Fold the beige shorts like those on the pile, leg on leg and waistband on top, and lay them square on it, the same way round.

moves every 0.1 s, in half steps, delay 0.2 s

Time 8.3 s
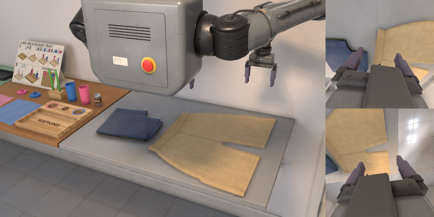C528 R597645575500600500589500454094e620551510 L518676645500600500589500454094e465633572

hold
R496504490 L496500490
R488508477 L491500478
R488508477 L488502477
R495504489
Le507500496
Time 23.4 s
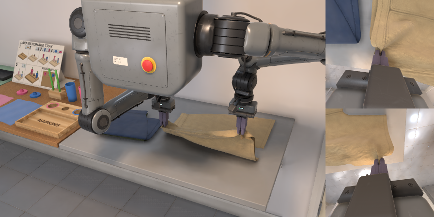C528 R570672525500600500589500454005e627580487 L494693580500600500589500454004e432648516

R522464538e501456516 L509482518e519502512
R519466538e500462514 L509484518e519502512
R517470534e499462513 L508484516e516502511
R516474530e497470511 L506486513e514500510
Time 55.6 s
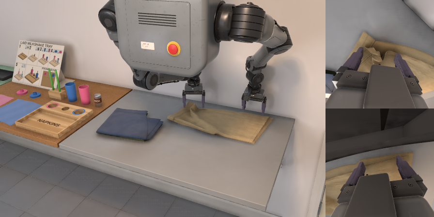C528 R613712642510598519589500454092e611597572 L534713662500600500599500489092e475641595

R500480500502500499500 L500482504
R500488500 L501490502
Re500492504
hold
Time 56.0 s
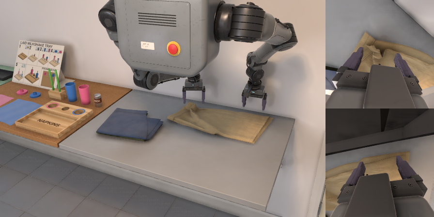C528 R613708642511597520589500454092e614594571 L534709663500600500599500489092e476641595

hold
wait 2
R499502498
hold
hold
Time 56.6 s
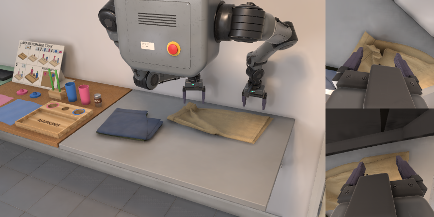C528 R613708643511597520589500454092e614593571 L534709663500600500599500489092e476641595

hold
R488498500498502501500 L497496502500504500500
R477496500495502503495 L493492504500508500495
R467496504495502503500 L488490507500510500500
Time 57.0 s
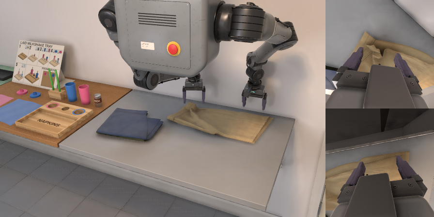C528 R613708642511597520589500454092e614593571 L534709663500600500599500488092e476641595

R465496505495504503490 L489490509500512500490
R462496503493506504500 L486492509500514500500
R459496502492506505493 L488492510500514500485
R457498503492504505500 L486492511500516500500
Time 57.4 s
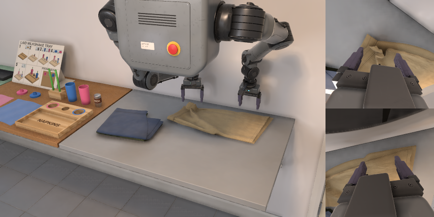C528 R604707643508599515587500451082e609594574 L531707665500600500598500478092e475641596

R455500504493504504495 L484494512500518500479
R454500505493504504500 L481498514500520500500
R454502505492506505495 L479502516500522500474
R452508506492506505500 L478504518500524500500
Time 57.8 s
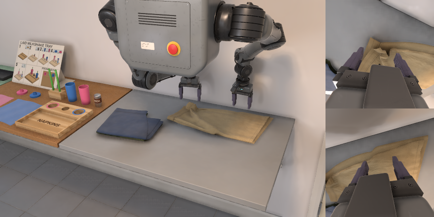C528 R596707644505599510586500448072e605595577 L529705667500600500594500467083e474641596

R451512505492504505496 L477508519500524500496e489494521
R455514504492504505500 L476512518500522500500
R463518505492504503500 L480512517500520500500
R476520503 L489514509500514500500
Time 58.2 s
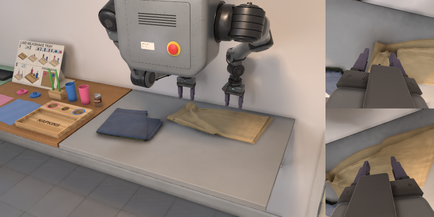C528 R584709645501600502583501444063e591599582 L523707672500600500586500449061e471640601

R488520500498502501500 L495516503
R499524498 L500520500
R502526499e452520499 L501524502
R500526500e452522495 L498526501
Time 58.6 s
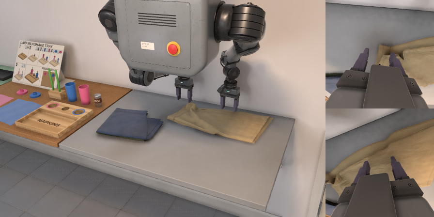C528 R581714645500600500582500443063e579603584 L521711673500600500583500444061e470639603

R501520502e454524494 L500524500
R498516501e470518493 L500520500
R499510503 L500516500
R501508502 L500514500
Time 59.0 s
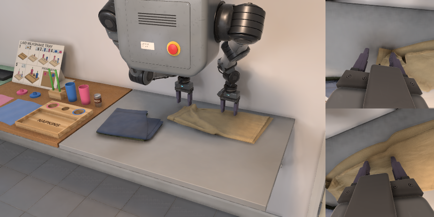C528 R580718645500600500582500443063e571607583 L521716673500600500583500444061e470639604

R502508499500500500497 L500514500
L500510500
R500504500e508498502 L498508501
R500504500500500500496e511496503 L500506500
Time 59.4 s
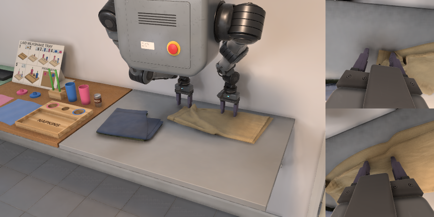C528 R580720646500600500582500443063e569609582 L521719673500600500583500444061e470638605

R502504499500500500509e510496501 L500504500
R501504497e507498500
Re503500501 L497502499
hold
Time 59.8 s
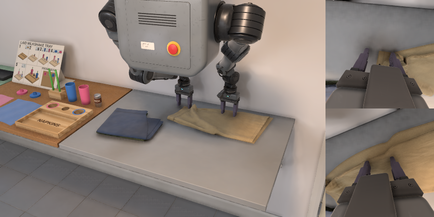C528 R580720646500600500582500443059e571608583 L521720673500600500583500444061e470638606

L499502498
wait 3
L497502499
L495502503
R499506498 L493502504
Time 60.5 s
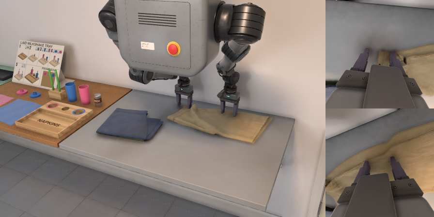C528 R581720646500600500582500443062e571608583 L521720673500600500583500444061e470638606

L493502504
L490502504
L490500506
L490500506
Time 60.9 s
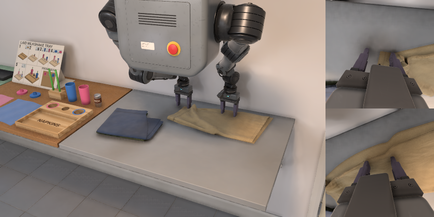C528 R581720646500600500582500443062e570608582 L520720674500600500583500444061e469638606

L490500506
L490502506
L490502506
L490500506
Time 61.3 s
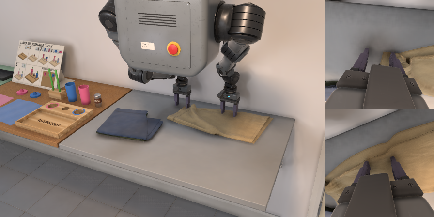C528 R581720646500600500582500443062e570608582 L518720675500600500583500444061e469638607

L488500507
L490502506
L492502505
L492500505
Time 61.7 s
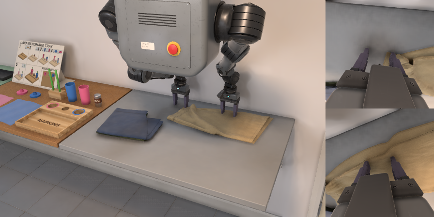C528 R581720646500600500582500443062e570608582 L516720677500600500583500444061e468638607

L492500505
L493500504
L495500503
hold
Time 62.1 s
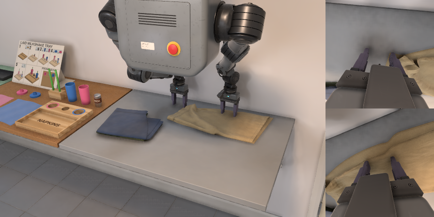C528 R581720646500600500582500443062e570608582 L514720678500600500583500444061e467637608

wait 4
L499502498
hold
L499500498
hold
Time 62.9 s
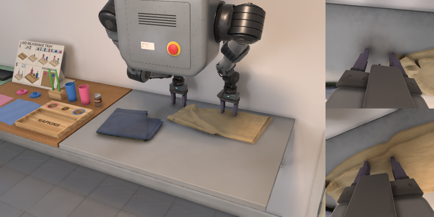C528 R581720646500600500582500443062e570608582 L514720678500600500583500444061e467637608

hold
L499484498
L500466496
L500458493500502500500
L501456490
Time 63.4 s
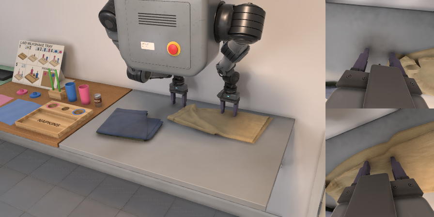C528 R581720646500600500582500443062e570608582 L514718678500600500583500444061e467638606

L503462486
L507470481
L511476469
L517476459
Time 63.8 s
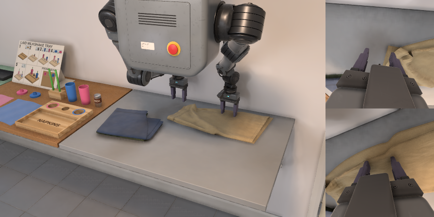C528 R581720646500600500582500443062e570608582 L514709675500600500582500443061e467641601

L524478445
L532480435
L538484424
L540486421
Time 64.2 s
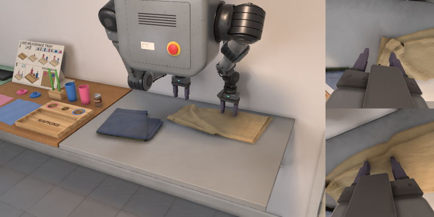C528 R580720646500600500582500443062e570608582 L518704667500600500582500443061e469643594

L541490418
L542492420
L541496422
L540500428
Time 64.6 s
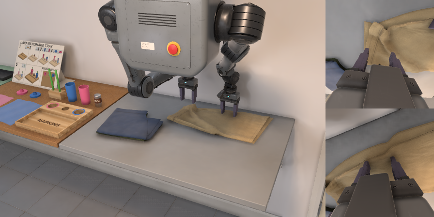C528 R581720646500600500582500443062e570608582 L528700648500600500582500443061e469647580

L541502430
L544502430
L544504430
L541504434
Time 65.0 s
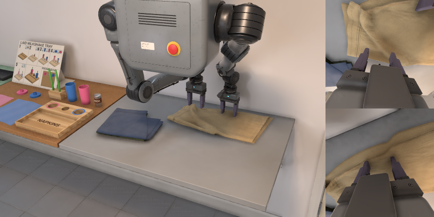C528 R580720646500600500582500443062e570608582 L536700633500600500582500443061e469648575

L537506439
L533508444
L527508450
L525508456
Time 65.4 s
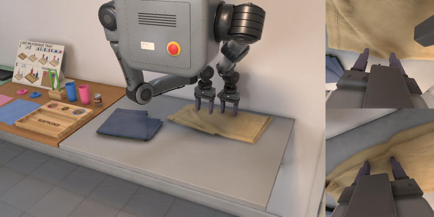C528 R581720646500600500582500443062e570608582 L545701619500600500582500443061e469648573

L519514462
L516520469
L511526476
L507526481
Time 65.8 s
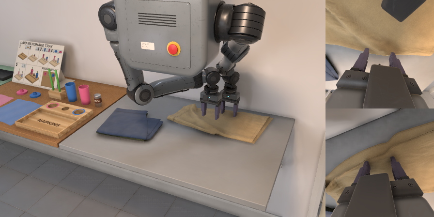C528 R581720646500600500582500443062e570608582 L551703609500600500582500443061e469648572

L504516491
L501506497
hold
hold
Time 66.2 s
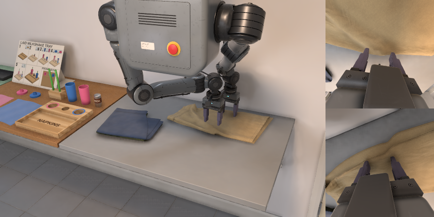C528 R581720646500600500582500443062e570608582 L553708605500600500582500443061e469648573

L500506500
L500512500
L498516501
L498518501
L500520500
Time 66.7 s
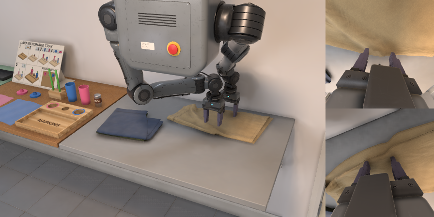C528 R581720646500600500582500443062e570608582 L553710605500600500582500443061e469648574

L499522498
L499524498
L499524498
L500522500
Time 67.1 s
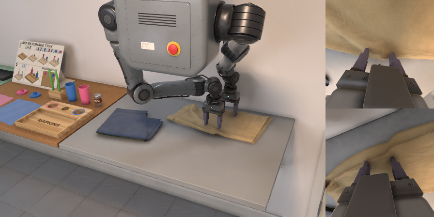C528 R581720646500600500582500443062e570608582 L553714605500600500582500443061e469648575

L500520500
L500516500
L498514497
L499508498
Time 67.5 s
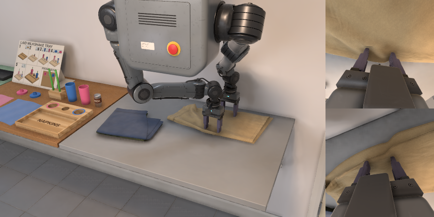C528 R581720646500600500582500443062e570608582 L553719605500600500582500443061e469647577

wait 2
R500506496500500500490 L498504497500500500492
R500506496500500500490
R501506497500498500490
hold
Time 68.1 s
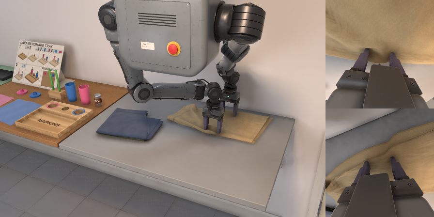C528 R581720646500600500582500443062e570608582 L553720605500600500582500443061e469647577

R498506497502500499490 L496504498500500500503
R498506497502500499504
R500506496500500500503 L498506497498500501495
hold
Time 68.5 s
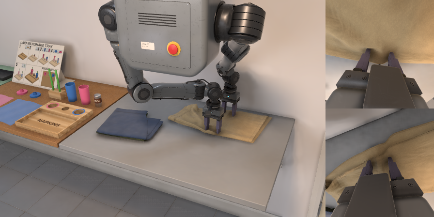C528 R581720646500600500583500444047e571608583 L553720605500600501582500443053e469647577

hold
L496504498500500500490
L496504498500500500490
L498504497500500500503
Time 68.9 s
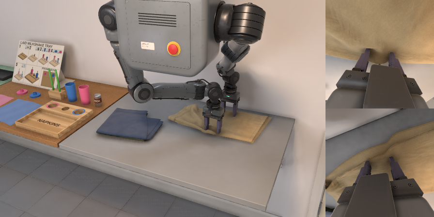C528 R581720646500600500583500444050e571608582 L553720605500600500582500443046e469647577

R500506496500500500490 L498504497498500501496
R500506496500500500490
R500506496500500500504
L498504497500500500500
